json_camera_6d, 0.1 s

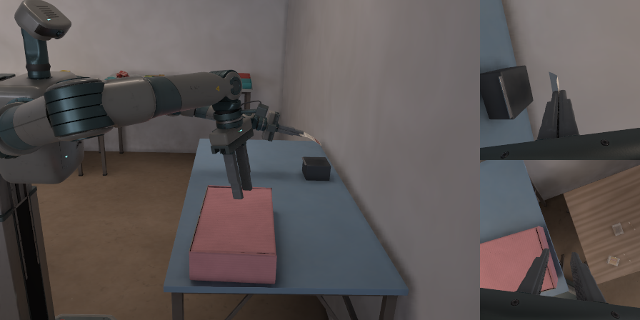R 6 73 1048, 17 93 32, -45 37 -81, 39. L 275 -121 1936, 97 23 11, 25 -91 -33, 0. Base. Camera 752, 3 -94 -34
{"right": {"position": [0.006, 0.073, 1.048], "rotation": [0.876, 0.005, -0.483, -0.451, 0.366, -0.814], "gripper": 0.039}, "left": {"position": [0.275, -0.121, 1.936], "rotation": [-0.020, -0.345, 0.938, 0.253, -0.910, -0.329], "gripper": 0.000}, "base": [0.000, 0.000, 0.000]}

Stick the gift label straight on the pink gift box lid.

{"right": {"position": [0.006, 0.073, 1.050], "rotation": [0.876, 0.005, -0.483, -0.451, 0.366, -0.814], "gripper": 0.039}, "left": {"position": [0.266, -0.120, 1.930], "rotation": [-0.020, -0.345, 0.938, 0.253, -0.910, -0.329], "gripper": 0.004}, "base": [0.000, 0.000, 0.000]}
